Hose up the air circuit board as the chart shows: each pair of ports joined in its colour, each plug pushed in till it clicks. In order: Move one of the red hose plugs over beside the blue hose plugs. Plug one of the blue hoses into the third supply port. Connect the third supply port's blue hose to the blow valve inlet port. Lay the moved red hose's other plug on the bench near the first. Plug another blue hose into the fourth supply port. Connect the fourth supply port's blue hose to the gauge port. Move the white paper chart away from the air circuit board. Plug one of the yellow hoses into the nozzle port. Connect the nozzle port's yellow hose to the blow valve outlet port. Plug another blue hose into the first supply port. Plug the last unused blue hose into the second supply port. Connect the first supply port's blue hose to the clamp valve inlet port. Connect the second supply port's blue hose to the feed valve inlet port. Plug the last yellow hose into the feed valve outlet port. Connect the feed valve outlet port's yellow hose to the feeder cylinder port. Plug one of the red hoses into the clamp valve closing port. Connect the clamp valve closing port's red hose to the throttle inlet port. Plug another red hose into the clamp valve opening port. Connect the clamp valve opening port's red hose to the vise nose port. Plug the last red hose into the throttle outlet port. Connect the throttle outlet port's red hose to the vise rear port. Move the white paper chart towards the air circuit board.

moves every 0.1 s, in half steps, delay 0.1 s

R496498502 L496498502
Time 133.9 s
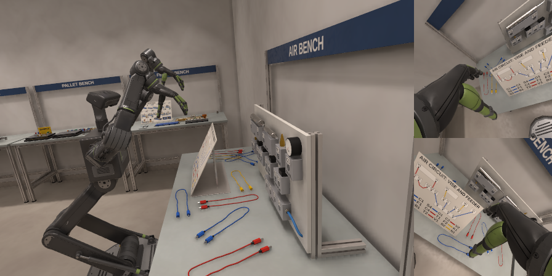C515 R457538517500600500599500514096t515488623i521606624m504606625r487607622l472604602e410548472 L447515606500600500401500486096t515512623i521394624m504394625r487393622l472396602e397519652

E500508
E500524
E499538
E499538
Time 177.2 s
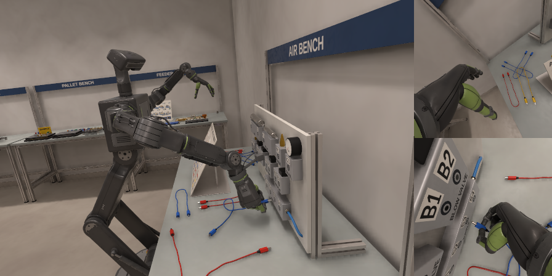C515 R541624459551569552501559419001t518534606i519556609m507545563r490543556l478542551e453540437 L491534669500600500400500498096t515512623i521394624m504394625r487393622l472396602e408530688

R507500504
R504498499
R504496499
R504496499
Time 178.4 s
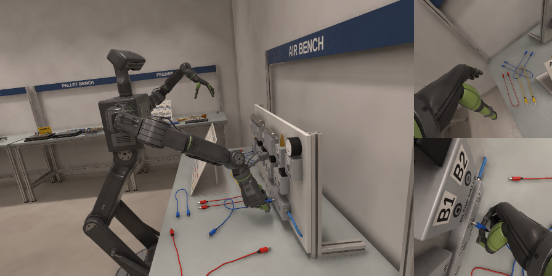C515 R544623459550569552501559419002t518534607i519556609m507545563r490543556l478542551e454540438 L491534669500600500400500498096t515512623i521394624m504394625r487393622l472396602e408530688

R500488492
R501490494
R501492496
Rt500507496i501490493
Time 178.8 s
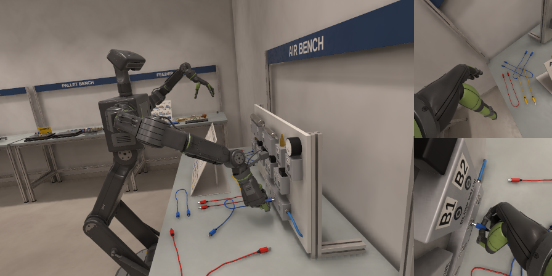C515 R544622458550569552501559419002t518534607i519556610m507545563r490543556l478542551e454539437 L491534669500600500400500498096t515512623i521394624m504394625r487393622l472396602e408530688

hold
hold
R493496498
R485498499
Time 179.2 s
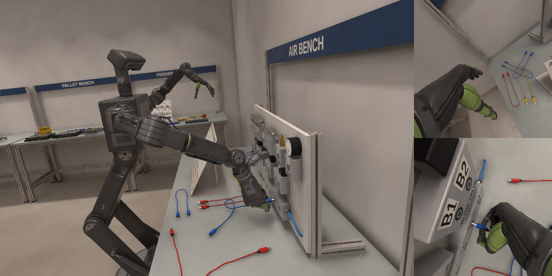C515 R544622458550569552501559419002t517534607i518556610m507545563r490543556l478542551e453539437 L491534669500600500400500498096t515512623i521394624m504394625r487393622l472396602e408530688

R481498498
R480500501
R488500501
hold
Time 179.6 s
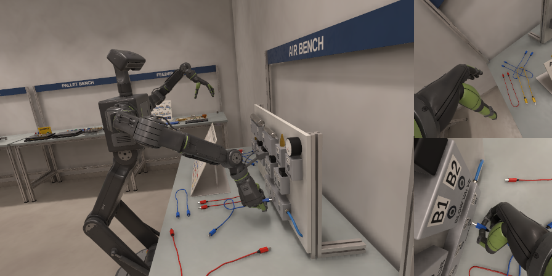C515 R541622458551569552501559419002t517534607i518556609m507545563r490543556l478542551e451539435 L491534669500600500400500498096t515512623i521394624m504394625r487393622l472396602e408530688

hold
R500504502
R503506503
R505504503
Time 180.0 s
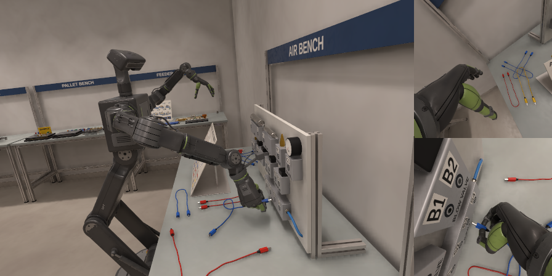C515 R541623458551569552501559419002t517534607i518556609m507545563r490543556l478542551e452539436 L491534669500600500400500498096t515512623i521394624m504394625r487393622l472396602e408530688

R505500503
R504498501
R506496499
hold
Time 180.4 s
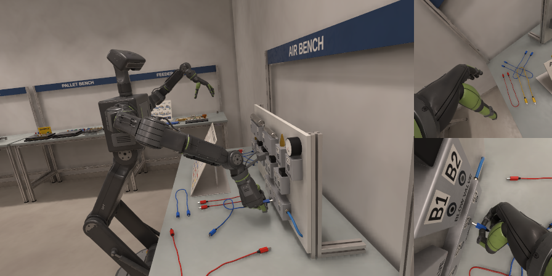C515 R542623459551569552501559419002t517534607i518556609m507545563r490543556l478542551e453540437 L491534669500600500400500498096t515512623i521394624m504394625r487393622l472396602e408530688

R500496498
R497496497
R497492495
R499492494
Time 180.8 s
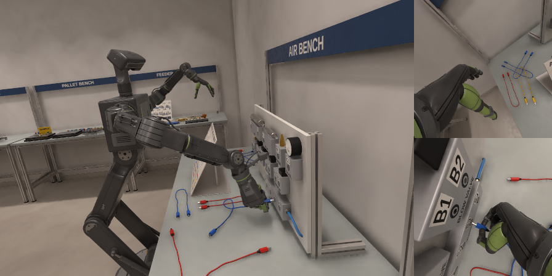C515 R543623458551569552501559419002t517534607i518556609m507545563r490543556l478542551e453540437 L491534669500600500400500498096t515512623i521394624m504394625r487393622l472396602e408530688

R501492494
hold
hold
R498496499
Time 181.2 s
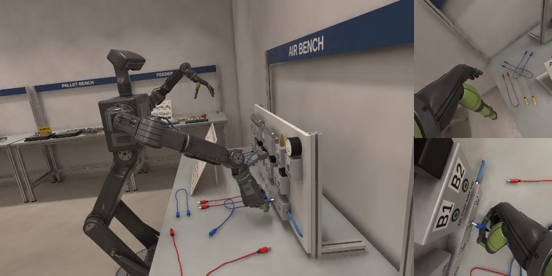C515 R543622457551569552501559419002t517534607i518556609m507545563r490543556l478542551e453539437 L491534669500600500400500498096t515512623i521394624m504394625r487393622l472396602e408530688

hold
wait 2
R492498500
R485498499e497492497
R481498498
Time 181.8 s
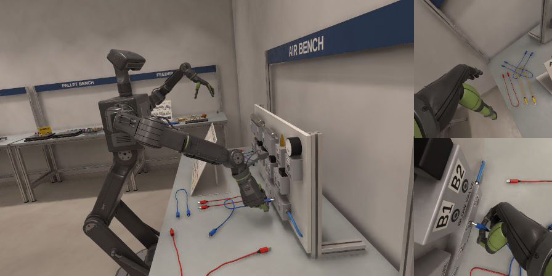C515 R542622457551569552501559419002t517534607i518556609m507545563r490543556l478542551e452538436 L491534669500600500400500498096t515512623i521394624m504394625r487393622l472396602e408530688

R483498498
R487500499
hold
hold
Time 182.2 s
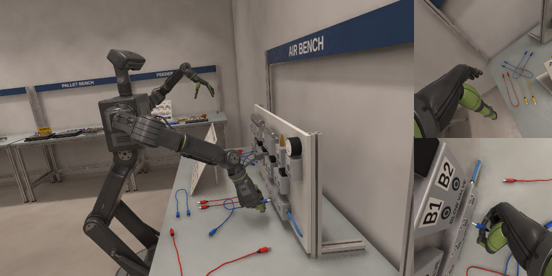C515 R540622457551569552501559419002t517534607i518556609m507545563r490543556l478542551e450538435 L491534669500600500400500498096t515512623i521394624m504394625r487393622l472396602e408530688

hold
Rt499506497
R503498503
R513498509
R517500510
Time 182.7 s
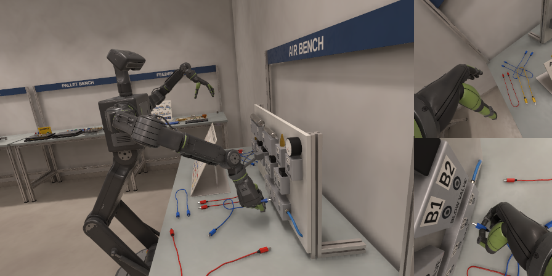C515 R541622458551569552501559419002t517534607i518556609m507545563r490543556l478542551e452538436 L491534669500600500400500498096t515512623i521394624m504394625r487393622l472396602e408530688

R513500503
R506498501
R504496499
R504496499
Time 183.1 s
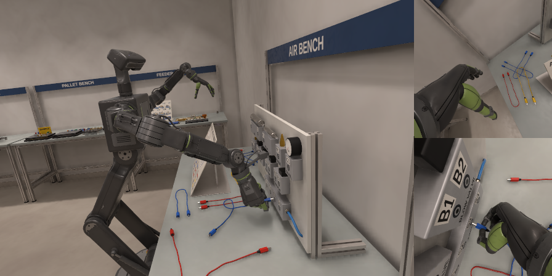C515 R543622459551569552501559419002t517534607i518556609m507545563r490543556l478542551e454539437 L491534669500600500400500498096t515512623i521394624m504394625r487393622l472396602e408530688

R506498499
R506496499
R506494499
R505492497
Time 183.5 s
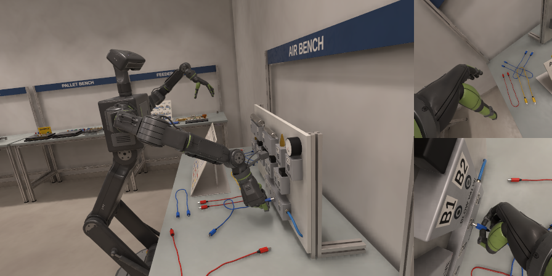C515 R544622458550569551501559419002t516534607i518556609m507545563r490543556l478542551e454539438 L491534669500600500400500498096t515512623i521394624m504394625r487393622l472396602e408530688

R503492497
R503488495
R504486493
hold
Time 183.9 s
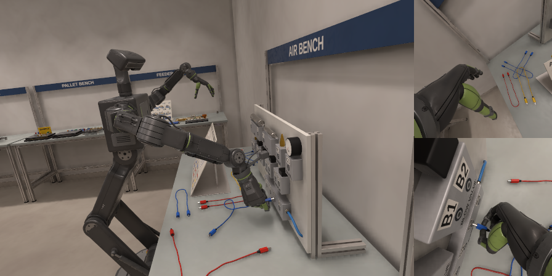C515 R544621457550569552501559419002t515534607i518556609m507545563r490543556l478542551e454539437 L491534669500600500400500498096t515512623i521394624m504394625r487393622l472396602e408530688

hold
Rt503507497
hold
hold
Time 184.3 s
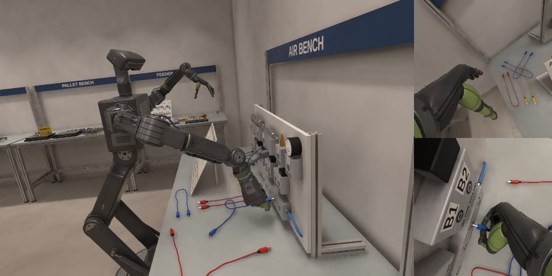C515 R544621457550569552501559419002t514534607i518556609m507545563r490543556l478542551e454538437 L491534669500600500400500498096t515512623i521394624m504394625r487393622l472396602e408530688

R500494498
R494496499
R489498498
R485500499
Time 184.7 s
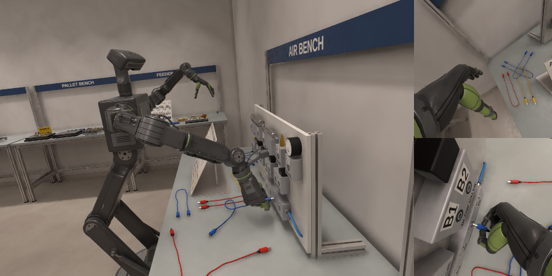C515 R543621457551569552501559419002t516533607i518556609m507545563r490543556l478542551e453538437 L491534669500600500400500498096t515512623i521394624m504394625r487393622l472396602e408530688

hold
R494498499
hold
hold
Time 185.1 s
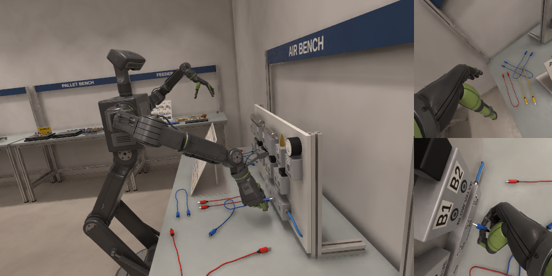C515 R542621457551569552501559419002t516533607i518556609m507545563r490543556l478542551e452538436 L491534669500600500400500498096t515512623i521394624m504394625r487393622l472396602e408530688

R499504502
R497508505
hold
R498500500
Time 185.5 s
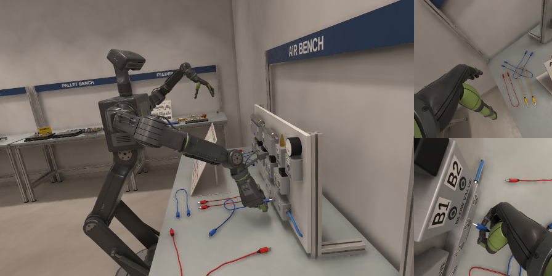C515 R542622458551569552501559419002t516533607i518556609m507545563r490543556l478542551e452539436 L491534669500600500400500498096t515512623i521394624m504394625r487393622l472396602e408530688

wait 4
Rt502507496
hold
hold
R498498500
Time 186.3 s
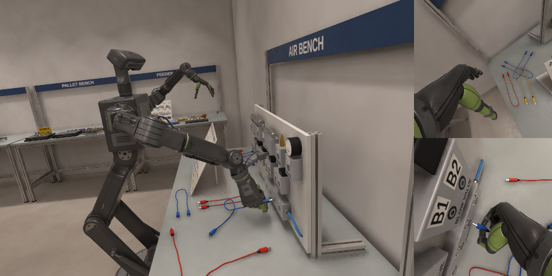C515 R542622458551569552501559419002t516533607i518556609m507545563r490543556l478542551e452539436 L491534669500600500400500498096t515512623i521394624m504394625r487393622l472396602e408530688

R500498502
R503498503
R504498501
R504498501
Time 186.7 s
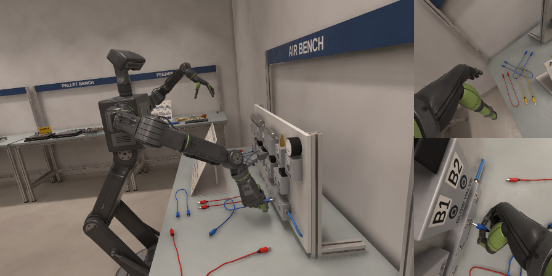C515 R543622458551569552501559419002t516533607i518556609m507545563r490543556l478542551e453539437 L491534669500600500400500498096t515512623i521394624m504394625r487393622l472396602e408530688

R506498501
R504498499
R504498499
R506498499
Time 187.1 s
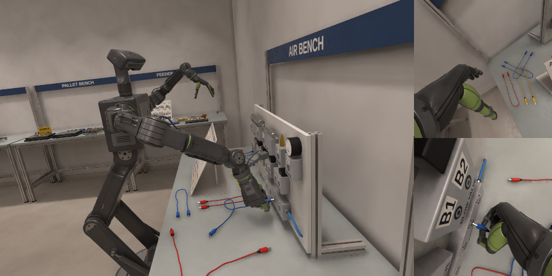C515 R544622458551569552501559419002t516533607i518556609m507545563r490543556l478542551e454539438 L491534669500600500400500498096t515512623i521394624m504394625r487393622l472396602e408530688

R506498499
R504496499i502491495
R503494497
R503492495
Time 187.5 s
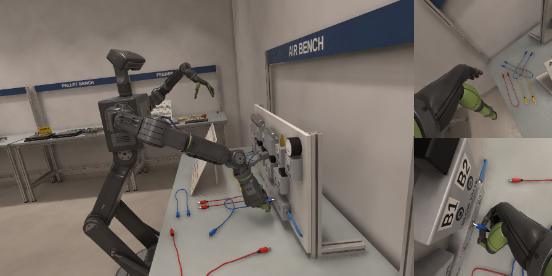C515 R544623458550569552501559419002t516533607i519556609m507545563r490543556l478542551e455539438 L491534669500600500400500498096t515512623i521394624m504394625r487393622l472396602e408530688

R503490495
R502488493
R502488493
R503490495
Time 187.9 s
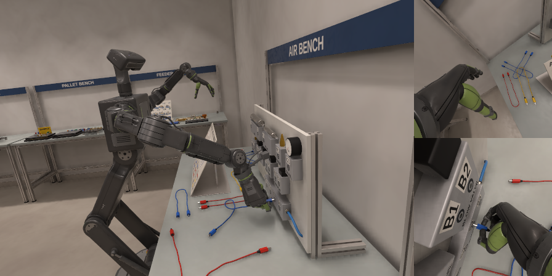C515 R545622457550569552501559419002t516533607i519556610m507545563r490543556l478542551e454539438 L491534669500600500400500498096t515512623i521394624m504394625r487393622l472396602e408530688

Rt503508496
hold
hold
Rt504514492i503486490m500500501r500500501l500500501
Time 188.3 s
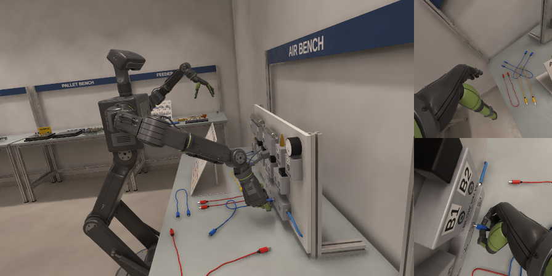C515 R545622457550569552501559419002t516533607i519556610m507545563r490543556l478542551e454539438 L491534669500600500400500498096t515512623i521394624m504394625r487393622l472396602e408530688

R503492497t505521486i504479484
R506492499t505523484i505477482
R510492498
R512492499m500500499r500500499l501500499
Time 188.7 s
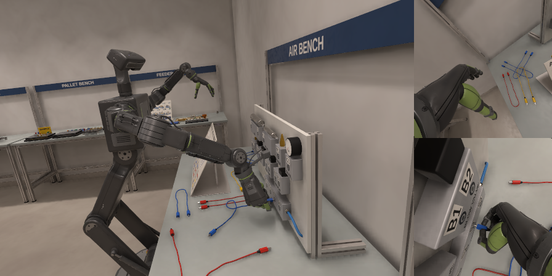C515 R546621457550570552501559419002t515534607i518557610m507545564r490543557l478542552e455539438 L491534669500600500400500498096t515512623i521394624m504394625r487393622l472396602e408530688

R515490501
R518492500
R519492502
R516492500
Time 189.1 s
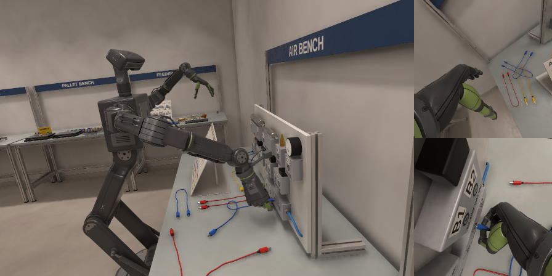C515 R546621457550570551501559419002t514534607i518557610m507545563r490543556l478542551e456540439 L491534669500600500400500498096t515512623i521394624m504394625r487393622l472396602e408530688

R516492500
hold
hold
R509492502
R505490503
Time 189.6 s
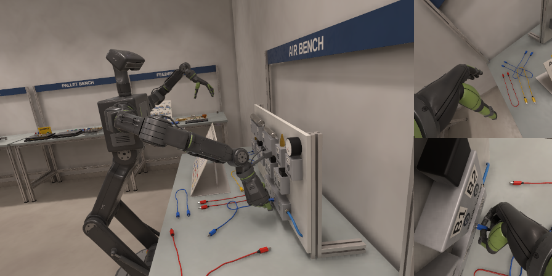C515 R546621457550570551501559419002t514534607i518557610m507545563r490543556l478542551e456540439 L490534669500600500400500498096t515512623i521394624m504394625r487393622l472396602e408530688

hold
R509490504
R511490503
R513490503
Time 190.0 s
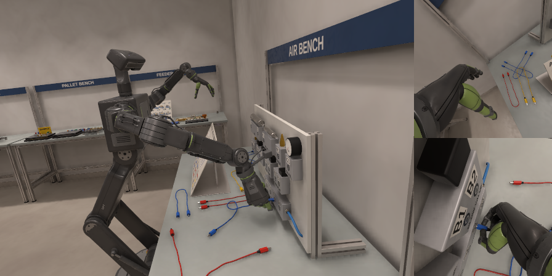C515 R547621457550570551500559419002t514534607i518557610m507545563r490543556l478542551e456539439 L491534669500600500400500498096t515512623i521394624m504394625r487393622l472396602e408530688

R515490505
R515490505
R513490503
hold
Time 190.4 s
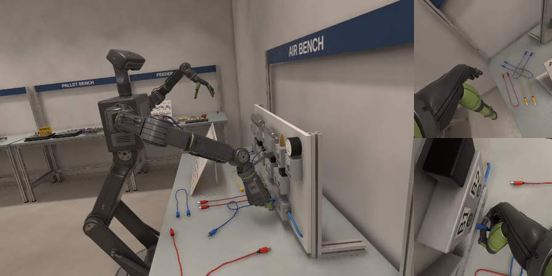C515 R547621457550570551500559419002t514534607i518557610m507545563r490543556l478542551e456540440 L491534669500600500400500498096t515512623i521394624m504394625r487393622l472396602e408530688

hold
R509492502t504518490i504481487
R502496501t501506497i501493496
R488498501t500499500i500501500
R474500502t500496500i500503500
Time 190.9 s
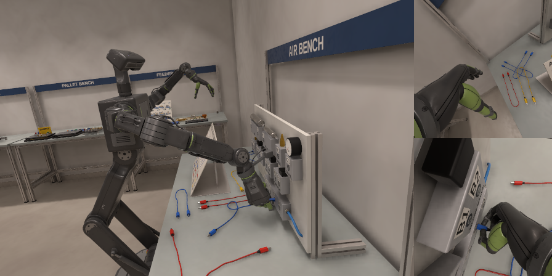C515 R547621457551569551501559419002t514534607i518557610m507545563r490543556l478542551e455539439 L491534669500600500400500498096t515512623i521394624m504394625r487393622l472396602e408530688

R464502503t500494501i500505500
R464502503t501491500i499510499m500499505r500500503l500498504
R477500499t502496499i499508498m500498507r500499504l500499503
Rt502501498i499504498m500498508r500498507l500498506
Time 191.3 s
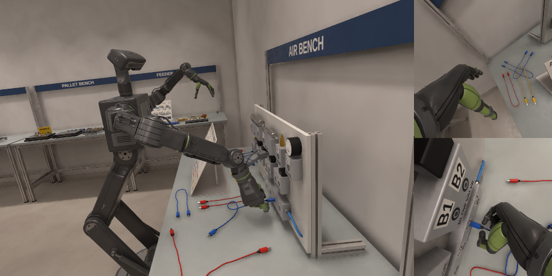C515 R541622458551569552501559419013t515526608i518564609m507544565r490542557l478541552e451539435 L491534669500600500400500498096t515512623i521394624m504394625r487393622l472396602e408530688

Rt502503499i500499499m500500506r500499504l500499503
Rm500501505r500500504l500500502
Rt501505500i501495500r500499504l501500503
Rt500504500i500495500
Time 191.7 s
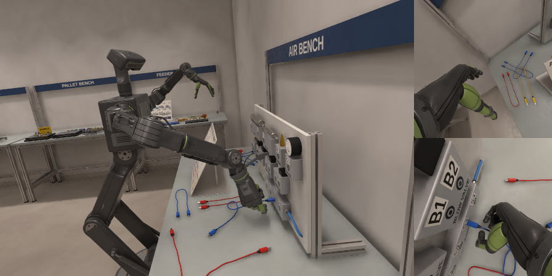C515 R541622457551569552501559419011t517528606i517565608m507543573r490541563l478540556e451539436 L491534669500600500400500498096t515512623i521394624m504394625r487393622l472396602e408530688

Rt500507500i500495500
Rt500502500i500495500
Rt500501500
Rt500501500i500497500
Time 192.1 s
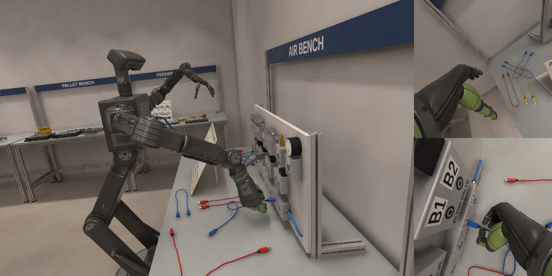C515 R541622457551569552501559419002t517534606i518559608m507544574r490540566l479539559e451539435 L491534669500600500400500498096t515512623i521394624m504394625r487393622l472396602e408530688

Rt500502500
hold
Rt501503498i501495498m500500499r500501499
Rt500502500i500499500m499500500r500501500
Rt501503498i501496498m500500499r500500499
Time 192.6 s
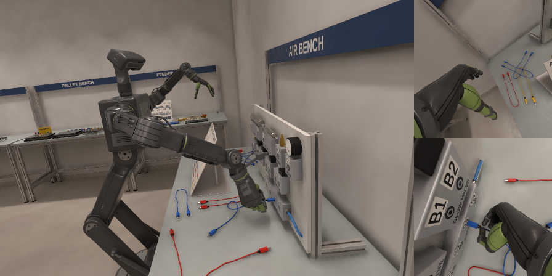C515 R541622457551569552501559419000t518537606i519555607m506544573r490540566l479539559e451539435 L491534669500600500400500498096t515512623i521394624m504394625r487393622l472396602e408530688

R504498499t500500501i500502501m500500501r500500501
R512498499m500500501e515496511
R516498500
R516498500
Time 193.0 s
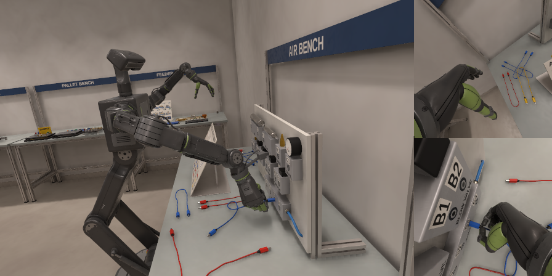C515 R543622457550569551501559419000t517537606i519556608m506543574r490540566l479539559e453538437 L491534669500600500400500498096t515512623i521394624m504394625r487393622l472396602e408530688

R513498501
R515496501i499501501
R516496500
R513496501t501501501
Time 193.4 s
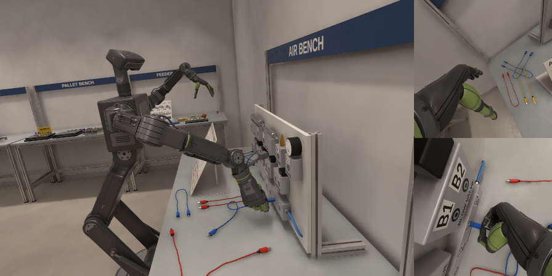C515 R543622457550570551501559419000t517537606i519556607m506543574r490540566l479539559e454539438 L490534669501600500400501498096t515512623i521394624m504394625r487393622l472396602e408530688

R502496500i499502501
R492498500
R490498500
hold
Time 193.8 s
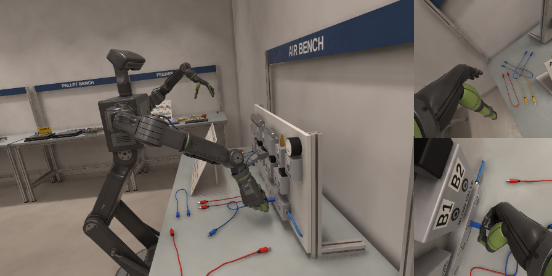C515 R543622458551569552501559419000t518537607i518557608m506544574r490540566l479539559e453538436 L491534669500600500400500498096t515512623i521394624m504394625r487393622l472396602e408530688

Rt501500500i500499500
hold
hold
Rt499500500
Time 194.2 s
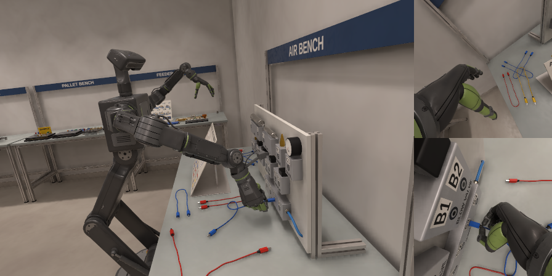C515 R542622457551569552501559419000t518537607i518557608m506544574r490540566l479539559e452538436 L491534669500600500400500498096t515512623i521394624m504394625r487393622l472396602e408530688

R489494498499504502500t499489501i499511500
R472482494499512504500
R454474499500526508500
R442472508499540515500t500497499
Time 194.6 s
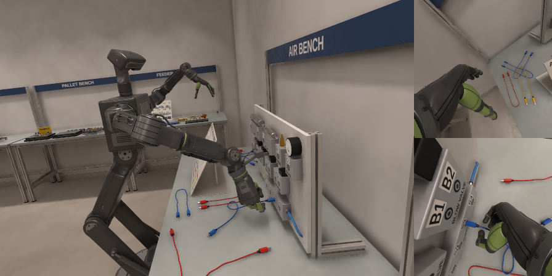C515 R537619457553571546491559420013t517527608i518567608m506544574r490540566l479539559e449536434 L491534669500600500400500498096t515512623i521394624m504394625r487393622l472396602e408530688

R442478514500548518500
R448484517501550520500
R456490515503550520500
R462496511503550520500e523488517
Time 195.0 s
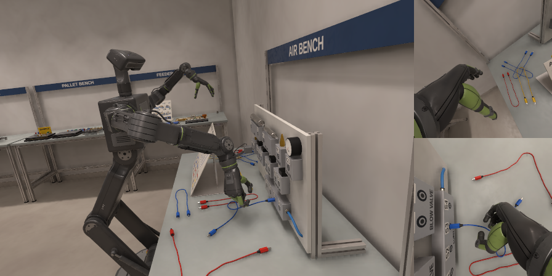C515 R526616459556578527456555430014t518527607i517568608m506543574r490540566l479539559e450534434 L491534669500600500400500498096t515512623i521394624m504394625r487393622l472396602e408530688

R464498505503550522500
R467498498503550522500
R468500493503550522500
R469502491503550522500
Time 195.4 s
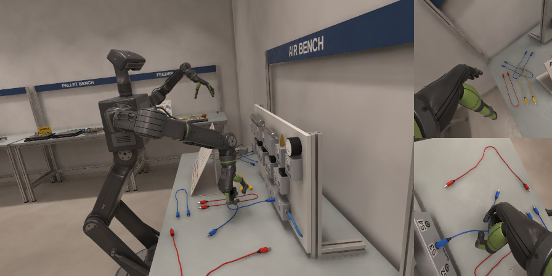C515 R519616458549586508425547454014t518527607i517568608m506543574r490540566l479539559e454533437 L491534669500600500400500498096t515512623i521394624m504394625r487393622l472396602e408530688

R472502486503550522500
R473504484505550521500
R473506482505548521500
R470506478505548521500
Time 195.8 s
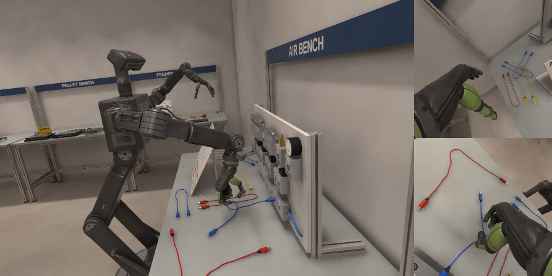C515 R512618455535593495407534486014t518527607i517568608m506543574r490540566l479539559e456534439 L491534669500600500400500498096t515512623i521394624m504394625r487393622l472396602e408530688

R472506478505548521500
R472508478506548523500
R472512478508548523500
R470514476508548523500
